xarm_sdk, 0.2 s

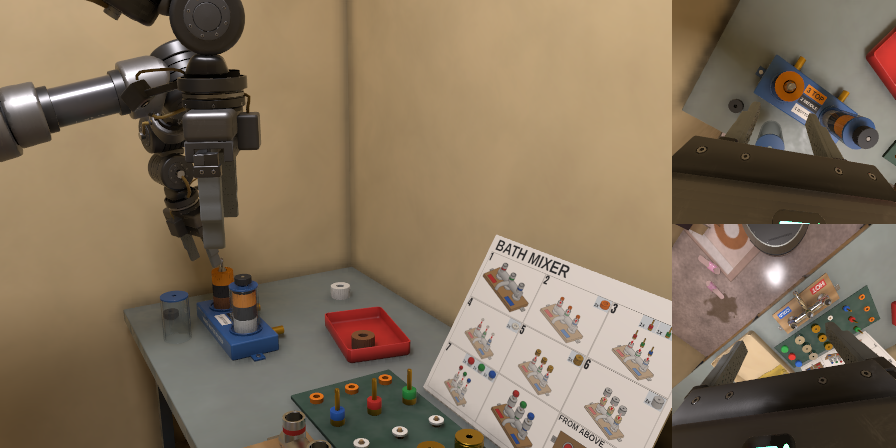R 524 -50 427, 0 0 -100, 0 100 0, 110. L 381 635 160, 22 20 -96, 72 -69 2, 64. Base. Camera 630 -770 623, 2 96 -27, 100 -3 -2
right.set_servo_cartesian([524.2, -50.1, 426.9, 180.0, 0.0, -180.0])
right.set_gripper_position(850)
left.set_servo_cartesian([381.1, 634.9, 159.7, 179.0, -17.2, 46.3])
left.set_gripper_position(497)
base.move(0.0, 0.0, 0.0)

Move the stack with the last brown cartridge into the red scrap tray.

right.set_servo_cartesian([524.6, -49.8, 426.7, 180.0, 0.0, -180.0])
left.set_servo_cartesian([403.0, 653.7, 158.9, 179.8, -24.2, 42.0])
base.move(-0.1, 0.0, 0.0)
